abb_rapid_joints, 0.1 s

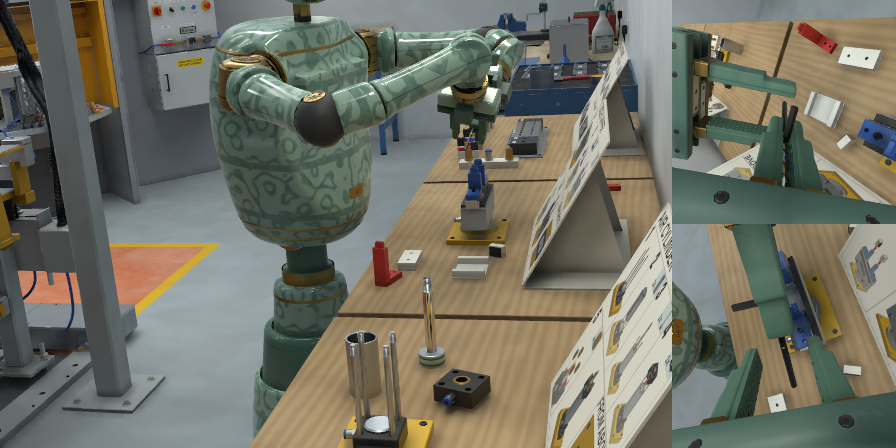R joints 85 35 -68 90 -98 105 108, 459 -83 242, -26 56 -79, 97 15 -21, 42. L joints 93 31 -86 102 126 -50 88, 459 -51 254, 1 -82 -58, -25 56 -79, 5. Torso joints 386. Base. Camera 1147 -1761 610, -49 82 -28, 87 49 -9
T_ROB_R: MoveAbsJ [85.3,35.5,-68.4,90.3,-98.1,105.1,108.1], vmax, fine, tool0;
T_ROB_R: g_MoveTo 41.6;
T_ROB_L: MoveAbsJ [92.9,31.4,-86.0,101.5,125.7,-49.6,87.5], vmax, fine, tool0;
T_ROB_L: g_MoveTo 4.5;
Set_torso [385.9];
Set_base [0.0,0.0,0.0];

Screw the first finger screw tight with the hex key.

T_ROB_R: MoveAbsJ [87.8,36.6,-68.6,88.2,-97.3,108.2,105.0], vmax, fine, tool0;
T_ROB_L: MoveAbsJ [94.9,30.4,-87.3,101.2,125.6,-52.0,88.8], vmax, fine, tool0;
T_ROB_L: g_MoveTo 0.0;
Set_base [-0.1,-0.2,0.0];
